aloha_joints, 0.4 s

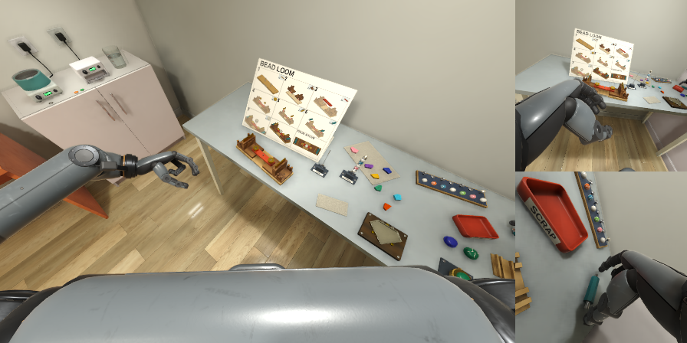R joints -25 64 31 50 99 -39 -80, 225 -886 29, 3 -46 -89, 100 -4 5, 58, tips 16 -4 124, 28 97 125, 6 44 75, -13 40 67. L joints -18 77 5 129 121 -46 3, 398 200 162, -32 -69 -64, -91 42 0, 34, tips 17 -21 123, 26 -72 124, 6 -72 124, -13 -41 67. Torso joints 687. Base. Camera 121 -2 609, 55 -1 -83, -2 -100 0
[-0.322, 1.338, 0.082, 2.252, 2.106, -0.810, 0.046, 0.36, 0.017, -0.021, 0.123, 0.026, -0.072, 0.124, 0.006, -0.072, 0.124, -0.013, -0.041, 0.067, -0.431, 1.120, 0.538, 0.865, 1.736, -0.686, -1.402, 0.61, 0.016, -0.004, 0.124, 0.028, 0.097, 0.125, 0.006, 0.044, 0.075, -0.013, 0.040, 0.067, 0.687, 0.000, 0.000, 0.000]

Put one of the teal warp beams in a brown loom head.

[-0.322, 1.338, 0.082, 2.252, 2.106, -0.810, 0.046, 0.35, 0.017, -0.021, 0.123, 0.026, -0.072, 0.124, 0.006, -0.072, 0.124, -0.013, -0.041, 0.066, -0.386, 1.104, 0.533, 0.817, 1.736, -0.684, -1.442, 0.60, 0.017, -0.004, 0.123, 0.028, 0.096, 0.125, 0.006, 0.044, 0.075, -0.013, 0.040, 0.068, 0.687, 0.000, 0.000, 0.000]
